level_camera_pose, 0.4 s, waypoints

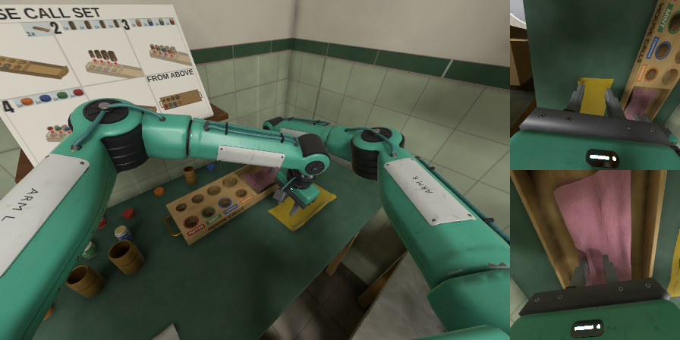R 65 561 674, -5 100 6, 63 7 -77, 30. L 96 455 374, -12 98 13, -62 -17 76, 40. Base. Head -8 40. Camera 1415, 0 65 76, 100 0 0
R516640419495600506563507423030 L524614344488598513438483576040 B500500500 E500500

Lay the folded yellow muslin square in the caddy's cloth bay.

R516634418495600506563508423030
